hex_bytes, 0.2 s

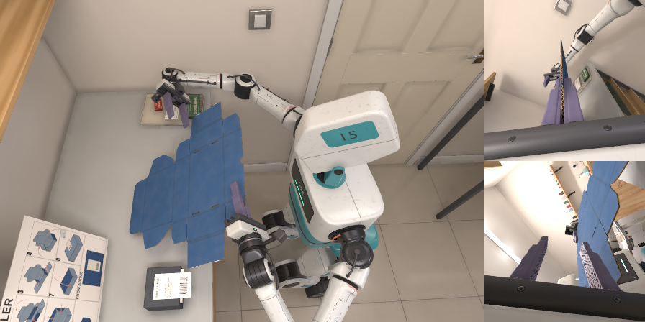R -210 917 724, 25 -18 -95, 62 78 2, 60. L -6 864 433, -22 13 97, 61 79 3, 2. Base. Camera 2005, 1 86 52, 100 -1 0

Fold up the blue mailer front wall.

8E791C7C27EA80E7F688A800800800800800800FF1800800800
